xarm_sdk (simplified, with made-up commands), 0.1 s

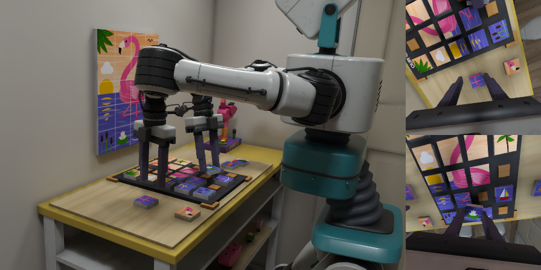R 389 -10 79, -23 8 -97, -32 -95 0, 48. L 476 184 74, 1 1 -100, -97 24 0, 64. Base. Camera -92 993 455, 44 -86 -24, -88 -47 6
right.set_servo_cartesian([388.8, -9.8, 79.2, 179.8, 14.2, -18.7])
right.set_gripper_position(320)
left.set_servo_cartesian([476.1, 184.3, 74.0, -179.9, 0.8, -103.7])
left.set_gripper_position(427)
base.move(0.0, 0.0, 0.0)

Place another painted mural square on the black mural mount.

right.set_servo_cartesian([371.2, 6.1, 75.3, 179.8, 14.2, -9.7])
right.set_gripper_position(303)
left.set_servo_cartesian([475.1, 200.8, 69.0, -180.3, 0.5, -98.2])
